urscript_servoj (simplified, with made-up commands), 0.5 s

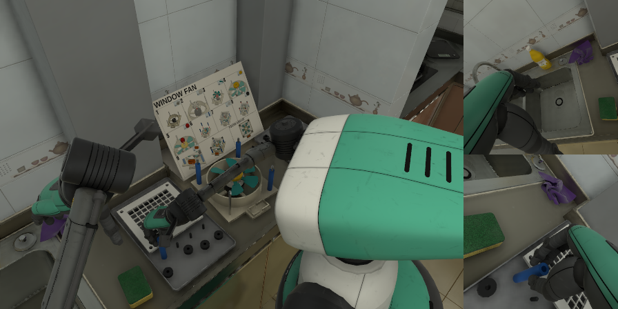R joints 76 36 -87 109 36 -73 73, 501 -29 861, 0 1 -100, 99 13 0, 11, tips 15 31 124, 24 56 125, 6 58 125, -10 40 63, -21 40 57. L joints 107 49 -50 114 81 -114 57, 424 172 1247, 0 0 -100, -100 0 0, 96, tips 15 12 123, 21 -106 124, 4 -106 125, -13 -107 122, -28 -104 102. Torso joints 253. Base. Camera 59 356 1719, 35 -64 -69, -87 -49 1
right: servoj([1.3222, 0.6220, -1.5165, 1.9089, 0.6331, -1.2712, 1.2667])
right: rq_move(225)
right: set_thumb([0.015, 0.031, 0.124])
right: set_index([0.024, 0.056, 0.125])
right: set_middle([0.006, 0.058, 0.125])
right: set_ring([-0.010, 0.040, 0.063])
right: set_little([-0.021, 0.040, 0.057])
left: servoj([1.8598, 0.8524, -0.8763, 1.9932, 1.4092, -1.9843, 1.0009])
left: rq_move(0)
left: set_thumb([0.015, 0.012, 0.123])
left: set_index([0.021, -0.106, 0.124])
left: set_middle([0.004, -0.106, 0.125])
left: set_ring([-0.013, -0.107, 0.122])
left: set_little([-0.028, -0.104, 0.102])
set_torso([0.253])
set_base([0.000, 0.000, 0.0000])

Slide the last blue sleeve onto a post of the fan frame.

right: servoj([1.3354, 0.6249, -1.5027, 1.9205, 0.6528, -1.2885, 1.2587])
right: rq_move(255)
right: set_thumb([0.015, 0.036, 0.123])
right: set_index([0.023, 0.054, 0.124])
right: set_middle([0.006, 0.055, 0.124])
right: set_ring([-0.010, 0.041, 0.059])
right: set_little([-0.021, 0.040, 0.055])
set_base([0.000, 0.000, 0.0003])
